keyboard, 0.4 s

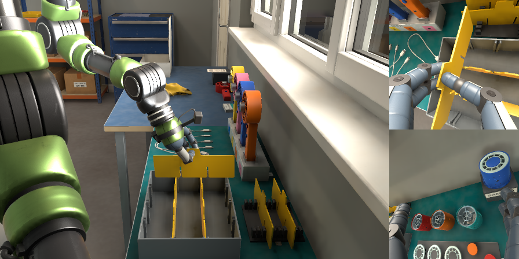R 128 392 259, 77 55 33, 8 43 -90, 126, tips 0 -75 146, 12 74 147, -12 74 147. L -2 420 800, 45 79 41, 13 40 -91, 0, tips 0 -9 137, 12 -20 145, -12 -21 145. Base. Camera 592, 0 40 92, 100 -1 0

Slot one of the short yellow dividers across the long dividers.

L> a7 f6 w3 q4
